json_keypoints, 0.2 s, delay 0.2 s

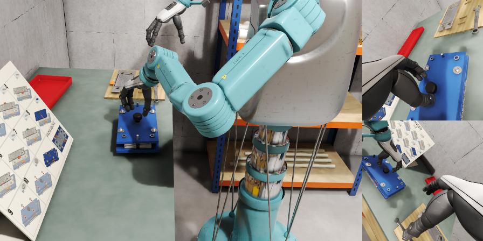R 396 -130 257, 0 0 -100, 89 47 0, 96, tips 15 -12 123, 21 106 124, 4 106 125. L 454 102 99, 0 0 -100, -88 47 0, 45, tips 15 -17 124, 24 -76 125, 7 -78 125. Base. Camera 233 1105 635, 7 -87 -49, -99 -11 5
{"right": {"points": [395.8, -129.9, 376.9, 344.4, -157.5, 257.1, 447.1, -103.5, 256.8], "thumb": [15.4, -11.9, 123.0], "index": [20.8, 105.7, 124.0], "middle": [4.2, 106.2, 125.5]}, "left": {"points": [453.1, 101.6, 219.2, 424.8, 116.8, 99.1, 482.3, 86.3, 99.3], "thumb": [15.5, -17.0, 124.0], "index": [23.6, -75.9, 125.4], "middle": [6.7, -78.5, 125.0]}, "base": [0.0, 0.0, 0.000]}

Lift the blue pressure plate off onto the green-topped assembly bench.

{"right": {"points": [395.8, -130.0, 376.9, 344.3, -157.5, 257.0, 447.0, -103.5, 256.7], "thumb": [15.3, -12.0, 123.0], "index": [20.8, 106.1, 124.1], "middle": [4.1, 105.4, 125.2]}, "left": {"points": [452.6, 101.3, 201.6, 424.1, 116.6, 81.5, 481.8, 85.9, 81.7], "thumb": [15.5, -16.4, 124.0], "index": [23.6, -77.0, 125.4], "middle": [6.2, -76.1, 125.0]}, "base": [0.1, -0.1, 0.000]}
